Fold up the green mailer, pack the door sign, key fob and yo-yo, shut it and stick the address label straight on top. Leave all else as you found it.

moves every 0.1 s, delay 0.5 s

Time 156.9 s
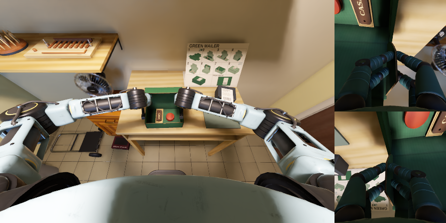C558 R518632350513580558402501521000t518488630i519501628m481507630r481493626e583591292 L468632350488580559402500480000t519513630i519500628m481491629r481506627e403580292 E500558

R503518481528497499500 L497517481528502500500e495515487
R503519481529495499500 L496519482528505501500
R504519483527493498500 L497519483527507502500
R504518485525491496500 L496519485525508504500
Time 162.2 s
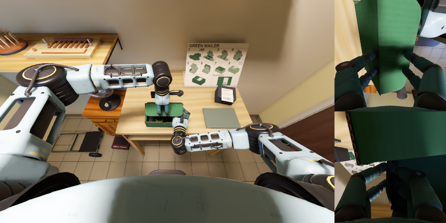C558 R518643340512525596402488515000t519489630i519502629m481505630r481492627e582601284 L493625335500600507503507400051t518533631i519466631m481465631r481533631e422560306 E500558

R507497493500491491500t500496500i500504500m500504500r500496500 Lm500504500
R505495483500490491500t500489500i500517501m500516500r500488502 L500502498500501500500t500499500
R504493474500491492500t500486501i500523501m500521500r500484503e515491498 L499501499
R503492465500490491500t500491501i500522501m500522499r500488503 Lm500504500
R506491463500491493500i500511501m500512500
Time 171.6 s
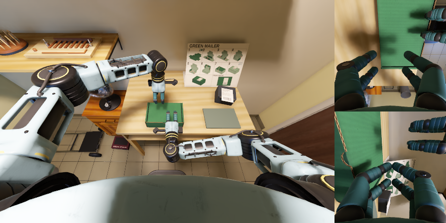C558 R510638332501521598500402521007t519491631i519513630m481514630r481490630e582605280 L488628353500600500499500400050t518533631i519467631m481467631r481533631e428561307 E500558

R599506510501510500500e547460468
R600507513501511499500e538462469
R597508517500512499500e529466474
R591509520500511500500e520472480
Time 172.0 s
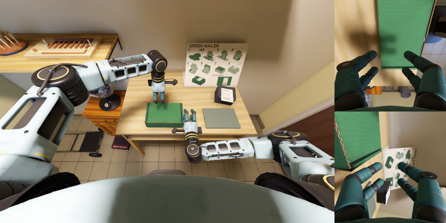C558 R535638331503522598501402522029t519477631i519522631m481523631r481478631e602595273 L488628353500600500499500400050t518533631i519467631m481467631r481533631e428561307 E500558

R579510523500510500500
R565511526500508500500
R547513530500506500500
R531515534
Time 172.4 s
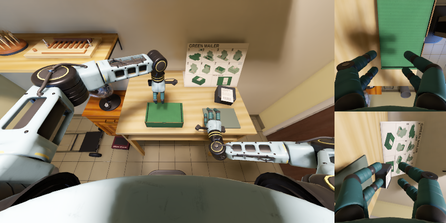C558 R567640336514521597503402521030t519477631i519523631m481523631r481477631e616582263 L488628353500600500499500400050t518533631i519467631m481467631r481533631e427561307 E500558

R519516538
R512516539
R508512535
R505508529
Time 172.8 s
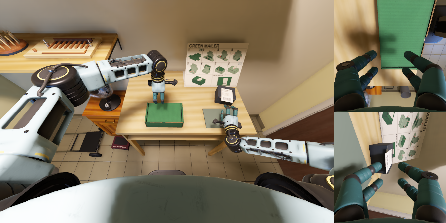C558 R591645344523521595505402520030t519477631i519523631m481523631r481477631e619577260 L488628353500600500499500400050t518533631i519467631m481467631r481533631e427561307 E500558

R503505523
R502503519e491504514
R501502514
R501501510
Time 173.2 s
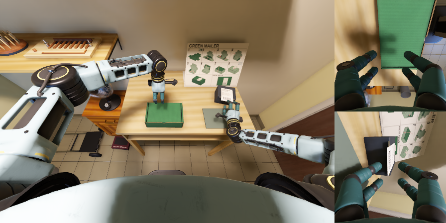C558 R597650357525520595505402520030t519477631i519523631m481523631r481477631e615581265 L488628353500600500499500400050t518533631i519467631m481467631r481533631e427561307 E500558

hold
hold
hold
R499499499
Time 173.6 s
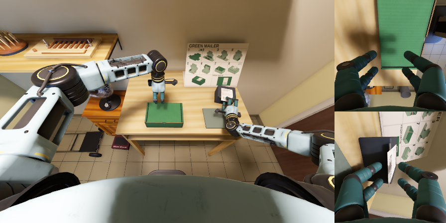C558 R599652364525520595505402520030t519477631i519523631m481523631r481477631e612583269 L488628353500600500499500400050t518533631i519467631m481467631r481533631e427561307 E500558

hold
hold
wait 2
R498498499
hold
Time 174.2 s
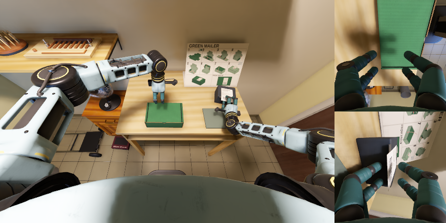C558 R599652366525521595505402520030t519477631i519523631m481523631r481477631e612583270 L488628353500600500499500400050t518533631i519467631m481467631r481533631e427561307 E500558

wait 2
R499501499t500505500i500495500m500495500r500504500
R499502500
R499503500t500505500i500495500r500504500
Rt500505500i500495500m500495500r500504500
Rt500505500i500495500m500495500r500504500
Rt500505500i500495500r500504500
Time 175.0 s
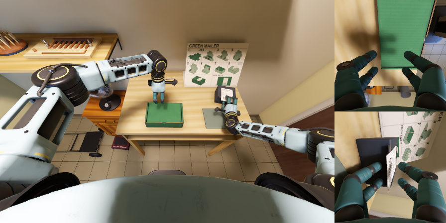C558 R599652366525521595505402520029t519477631i519522631m481523631r481478631e612583270 L488628353500600500499500400050t518533631i519467631m481467631r481533631e427561307 E500558

Rt500505500i500495500m500495500r500504500
Rt500505500i500495500m500495500r500504500
Rt500505500i500495500r500504500
R499500499t500506500i500495500m500495500r500504500
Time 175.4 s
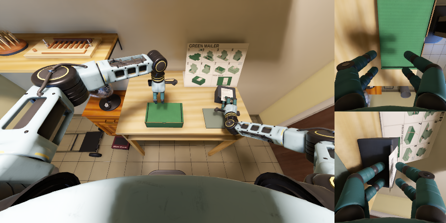C558 R599653366525521595505402520016t519484631i519516631m481517631r481483631e611584270 L488628353500600500499500400050t518533631i519467631m481467631r481533631e427561307 E500558

Rt500506500i500495500m500495500r500504500
Ri500500499m500495500r500504500
Rt500501500i500498499m500499500r500499500
R499500500t500506497i500489495m500490496r500508497
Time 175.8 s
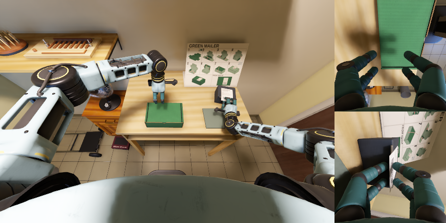C558 R599653366525521595505402520005t519490631i519511631m481511631r481487631e611584270 L488628353500600500499500400050t518533631i519467631m481467631r481533631e427561307 E500558

R499499500t500513492i500477488m500479488r500518490
R499498500t500520488i500468480m500469480r500528483
R499495499
R499492499t500518489m500472482
